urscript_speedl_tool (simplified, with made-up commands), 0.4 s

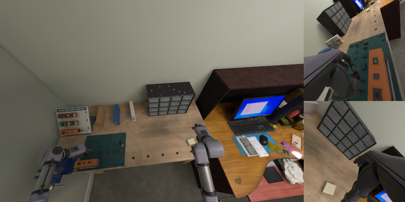R 309 696 240, 21 97 10, -7 -9 99, 96, tips 15 -12 123, 26 105 124, 5 106 125, -16 106 122, -40 102 103. L -489 840 153, -1 100 0, -77 -1 -64, 7, tips 14 -30 109, 22 -59 110, 5 -45 64, -12 -42 57, -28 -39 51. Base. Camera 1804, 0 79 62, 100 0 0

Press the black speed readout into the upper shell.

right: speedl(in_tool([0.000, 0.000, 0.000, 0.00, 0.00, 0.00]), a=5)
right: rq_move(0)
right: set_thumb([0.000, 0.000, 0.000])
right: set_index([0.000, 0.000, 0.000])
right: set_middle([0.000, 0.000, 0.000])
right: set_ring([0.000, 0.000, 0.000])
right: set_little([0.000, 0.000, 0.000])
left: speedl(in_tool([0.068, 0.121, -0.018, 0.08, 0.03, 0.83]), a=5)
left: rq_move(255)
left: set_thumb([0.000, 0.000, 0.000])
left: set_index([0.000, 0.000, 0.000])
left: set_middle([0.000, 0.000, 0.000])
left: set_ring([0.000, 0.000, 0.000])
left: set_little([0.000, 0.000, 0.000])
set_base([0.000, 0.000, 0.000])
